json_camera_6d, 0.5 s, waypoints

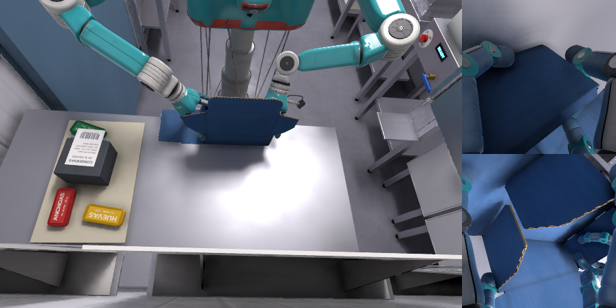R -84 -117 827, 52 40 76, 85 -20 -48, 126, tips 0 -71 124, 75 0 122, 0 73 123, -76 0 122. L 117 -75 844, -23 90 37, 81 38 -44, 52, tips 0 38 122, 36 0 122, 0 -27 121, -19 0 121. Base. Camera 1649, 8 -45 -89
{"right": {"position": [-0.084, -0.117, 0.827], "rotation": [0.044, -0.897, 0.440, 0.853, -0.196, -0.485], "gripper": 0.126, "thumb": [0.000, -0.071, 0.124], "index": [0.075, 0.000, 0.122], "middle": [0.000, 0.073, 0.123], "ring": [-0.076, 0.000, 0.122]}, "left": {"position": [0.117, -0.075, 0.844], "rotation": [0.537, -0.198, 0.820, 0.813, 0.382, -0.440], "gripper": 0.052, "thumb": [0.000, 0.038, 0.122], "index": [0.036, 0.000, 0.122], "middle": [0.000, -0.027, 0.121], "ring": [-0.019, 0.000, 0.121]}, "base": [0.000, 0.000, 0.000]}

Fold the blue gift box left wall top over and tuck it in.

{"right": {"position": [-0.084, -0.108, 0.829], "rotation": [0.046, -0.901, 0.431, 0.845, -0.195, -0.497], "gripper": 0.126, "thumb": [0.000, -0.077, 0.122], "index": [0.072, 0.001, 0.123], "middle": [0.000, 0.073, 0.123], "ring": [-0.072, 0.000, 0.124]}, "left": {"position": [0.118, -0.062, 0.838], "rotation": [0.537, -0.200, 0.819, 0.813, 0.382, -0.439], "gripper": 0.000, "thumb": [0.000, 0.008, 0.111], "index": [-0.003, 0.000, 0.104], "middle": [0.000, 0.009, 0.102], "ring": [0.018, 0.000, 0.097]}, "base": [0.000, 0.000, 0.000]}
